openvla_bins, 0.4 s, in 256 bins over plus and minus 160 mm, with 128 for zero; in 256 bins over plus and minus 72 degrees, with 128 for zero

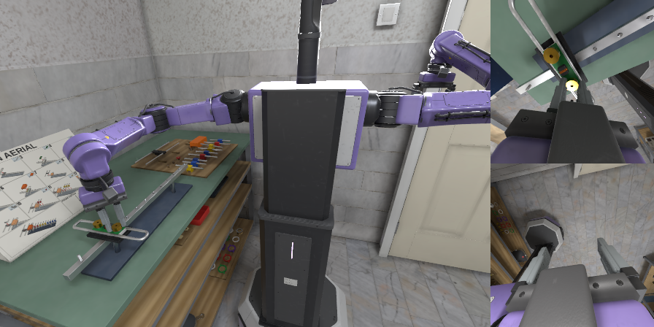R 697 -217 895, 5 89 45, 96 8 -28, 94. L -352 162 635, 6 89 45, 83 -29 48, 23. Base. Camera 1315, -5 -89 -45

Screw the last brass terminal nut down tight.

128 128 128 128 128 128 255 128 128 128 128 128 128 91 128 128 128
